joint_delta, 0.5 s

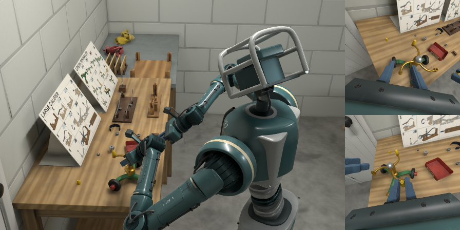R joints 91 37 -107 125 30 -58 -100, 471 -30 166, 66 38 -64, 50 -86 1, 14. L joints 42 38 -48 128 26 -88 -130, 487 132 169, 70 -13 -70, -18 -98 0, 43. Torso joints 439. Base. Camera -317 1109 1111, 45 -73 -51, -85 -53 1

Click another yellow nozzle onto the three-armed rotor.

R476494491480469513505493 L491501493494488514502500 B500500500
